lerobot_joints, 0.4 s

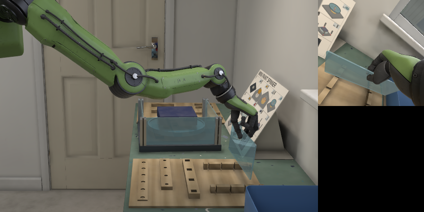R joints 38 29 52 -62 37, 625 -504 165, 1 -2 -100, 64 -76 2, 0, tips 15 38 124, 24 51 126, 7 54 125, -10 42 56. Torso joints 823. Base. Camera -549 -1209 627, 71 65 -27, 68 -74 1
{"j1.pos": 38.1, "j2.pos": 28.9, "j3.pos": 51.5, "j4.pos": -61.6, "j5.pos": 37.3, "grip.pos": 0, "thumb_x.pos": 14.7, "thumb_y.pos": 38.0, "thumb_z.pos": 124.0, "index_x.pos": 24.1, "index_y.pos": 51.4, "index_z.pos": 125.8, "middle_x.pos": 6.7, "middle_y.pos": 53.9, "middle_z.pos": 125.2, "ring_x.pos": -9.9, "ring_y.pos": 42.2, "ring_z.pos": 56.2, "t1.pos": 823.0, "forward.pos": 0.0, "left.pos": 0.0, "turn_left.pos": 0.0}

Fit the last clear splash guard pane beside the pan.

{"j1.pos": 38.3, "j2.pos": 28.7, "j3.pos": 50.2, "j4.pos": -60.4, "j5.pos": 37.3, "grip.pos": 0, "thumb_x.pos": 15.8, "thumb_y.pos": 49.8, "thumb_z.pos": 119.7, "index_x.pos": 22.2, "index_y.pos": 46.1, "index_z.pos": 123.5, "middle_x.pos": 6.2, "middle_y.pos": 49.5, "middle_z.pos": 123.1, "ring_x.pos": -9.9, "ring_y.pos": 42.2, "ring_z.pos": 56.1, "t1.pos": 869.3, "forward.pos": 0.0, "left.pos": 0.0, "turn_left.pos": 0.0}
